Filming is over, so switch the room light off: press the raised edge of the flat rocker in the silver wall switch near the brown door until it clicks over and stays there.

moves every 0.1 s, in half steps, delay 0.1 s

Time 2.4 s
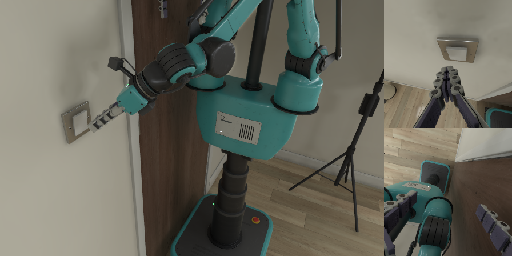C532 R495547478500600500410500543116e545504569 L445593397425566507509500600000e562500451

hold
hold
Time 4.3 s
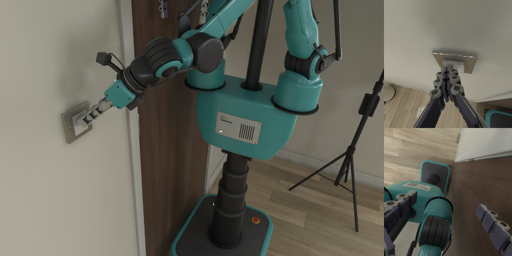C532 R495547478500600500410500543116e545504569 L439592401426567507509500600000e559501452

L484498509
hold
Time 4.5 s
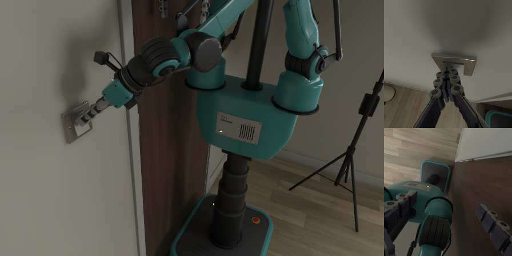C532 R495547477500600500410500543116e545504569 L438592401426567507509500600000e558502452

hold
hold
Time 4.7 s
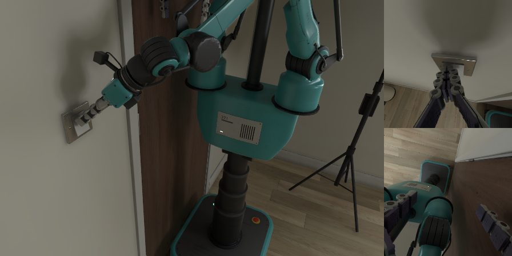C532 R496547477500600500410500543116e545504569 L437592401426567507509500600000e558502452

L510496498
L532496488
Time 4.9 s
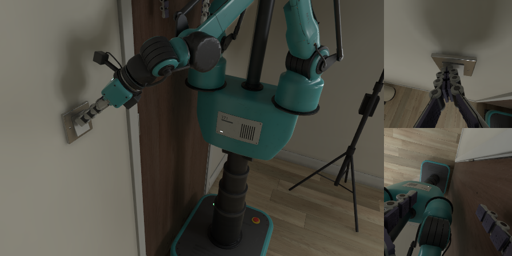C532 R496547477500600500410500543116e545504569 L437592401426567507509500600000e558502452

L562488476
L586478467498500501540
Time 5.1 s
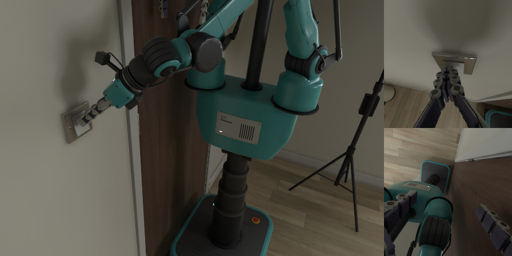C532 R494547478500600500410500543116e545504569 L439592400426567507509500600000e559501452

L603466466500500500540
R507496501 L608460468500500500540
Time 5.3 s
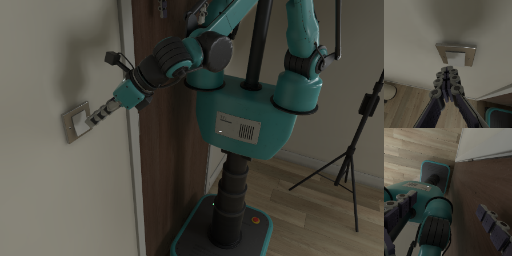C532 R494547478500600500410500543116e545504569 L447590397426567506509500600001e563499453

L597462471500500500540
L580466477500500500540
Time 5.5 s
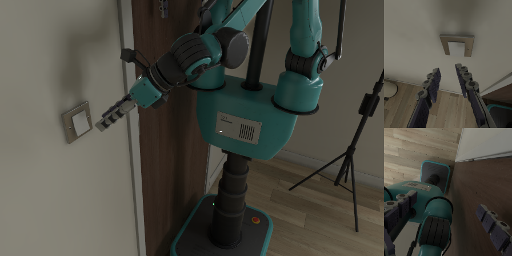C532 R495547478500600500410500543116e545504569 L456587394426567506509500600046e568496454

L557476485500502500540
R501498502 L538482491500500500540
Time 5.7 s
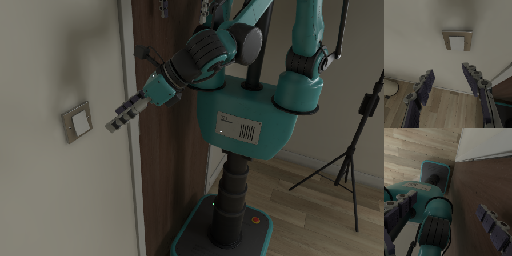C532 R495547478500600500410500543116e545504569 L463584392426566506509500600072e572494455

L521490497500500500532
hold
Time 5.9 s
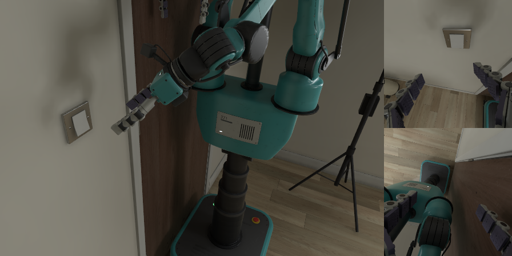C532 R495547478500600500410500543116e545504569 L465583392426566507509500600104e575493456

L504496500
hold
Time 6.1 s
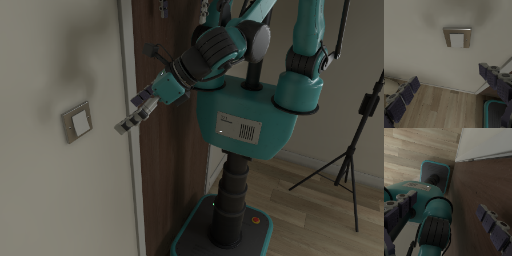C532 R495547478500600500410500543116e545504569 L466583391426566507509500600116e575493456

hold
hold
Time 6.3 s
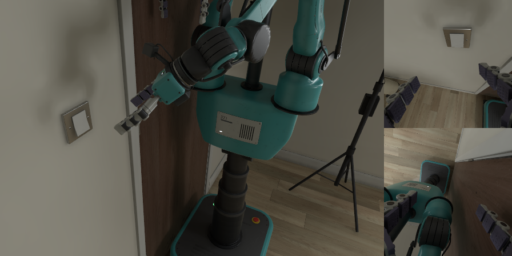C532 R495547478500600500410500543116e545504569 L466583391426567507509500600116e575493456

hold
hold
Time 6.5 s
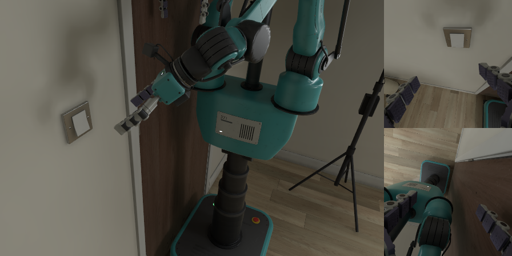C532 R495547478500600500410500543116e545504569 L466583391426567507509500600116e575493456

hold
hold
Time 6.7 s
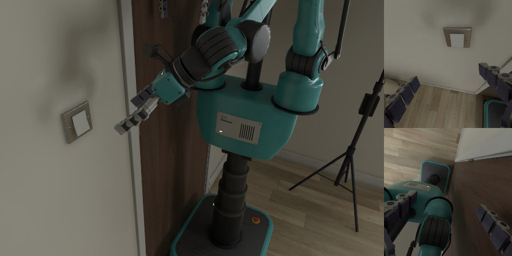C532 R495547478500600500410500543116e545504569 L466583391426567507509500600116e575493456

done
